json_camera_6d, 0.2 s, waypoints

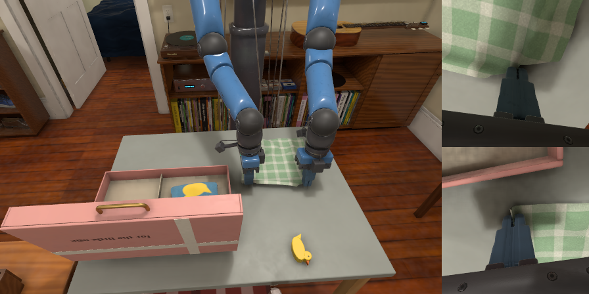R 91 108 826, 5 79 61, -5 -60 79, 2. L 279 110 817, 0 79 61, 100 -3 5, 1. Base. Camera 662, -2 -74 -68
{"right": {"position": [0.091, 0.108, 0.826], "rotation": [-0.997, 0.073, -0.007, -0.050, -0.605, 0.795], "gripper": 0.002}, "left": {"position": [0.279, 0.110, 0.817], "rotation": [-0.057, -0.608, 0.792, 0.998, -0.033, 0.047], "gripper": 0.001}, "base": [0.000, 0.000, 0.000]}

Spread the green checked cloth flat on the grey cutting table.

{"right": {"position": [0.090, 0.118, 0.823], "rotation": [-0.997, 0.071, -0.008, -0.050, -0.620, 0.783], "gripper": 0.000}, "left": {"position": [0.280, 0.120, 0.813], "rotation": [-0.057, -0.621, 0.782, 0.998, -0.037, 0.044], "gripper": 0.000}, "base": [0.000, 0.000, 0.000]}
